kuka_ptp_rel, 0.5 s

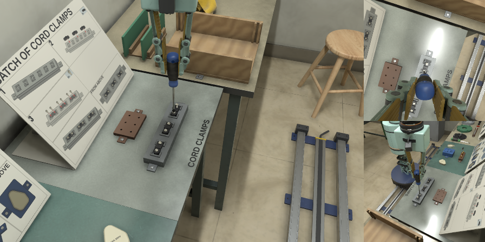R joints 47 44 85 0 51 33, 625 -645 210, 0 0 -100, -99 -17 0, 32. Torso joints 145. Camera 394 28 726, 21 -67 -71, -96 -29 0

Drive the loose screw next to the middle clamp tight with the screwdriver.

PTP_REL {A1 0.00, A2 0.28, A3 -0.64, A4 0.23, A5 0.61, A6 43.66}
GRIP(0.0)
